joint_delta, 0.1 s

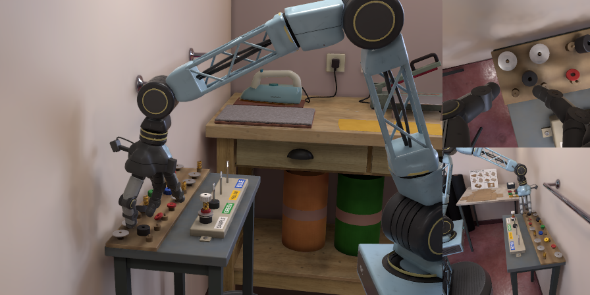R joints -27 16 -31 104 7 52 110, 699 -3 66, 18 -5 -98, -44 -90 -4, 51, tips 0 -38 176, 30 125 157, 0 36 178, -30 122 159. Torso joints 274. Camera 495 1294 607, 2 -96 -28, -100 -2 0

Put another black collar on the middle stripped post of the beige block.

R515475527524458458512501t500500500i500500500m500500500r500503497
